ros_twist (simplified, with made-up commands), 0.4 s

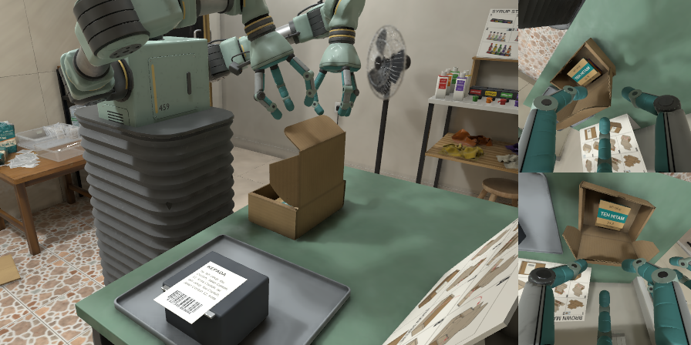R 505 -39 270, 40 13 -91, 28 92 26, 59, tips 0 -37 147, 32 18 147, -33 19 147. L 532 117 236, 11 -22 -97, 25 95 -19, 58, tips 0 37 147, 32 -19 147, -32 -18 147. Base. Camera 949 -736 454, -56 74 -38, 80 60 1

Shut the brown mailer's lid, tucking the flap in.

right_twist: {linear: {x: 0.074, y: -0.085, z: -0.015}, angular: {x: 0.09, y: 0.57, z: 0.53}}
right_gripper: {position: 0.059}
right_thumb: {thumb_x: 0.000, thumb_y: 0.000, thumb_z: 0.000}
right_index: {index_x: 0.000, index_y: 0.000, index_z: 0.000}
right_middle: {middle_x: 0.000, middle_y: 0.000, middle_z: 0.000}
left_twist: {linear: {x: 0.046, y: -0.059, z: 0.052}, angular: {x: -0.07, y: 0.30, z: 0.27}}
left_gripper: {position: 0.058}
left_thumb: {thumb_x: 0.000, thumb_y: 0.000, thumb_z: 0.000}
left_index: {index_x: 0.000, index_y: 0.000, index_z: 0.000}
left_middle: {middle_x: 0.000, middle_y: 0.000, middle_z: 0.000}
cmd_vel: {linear: {x: 0.000, y: 0.000}, angular: {z: 0.000}}
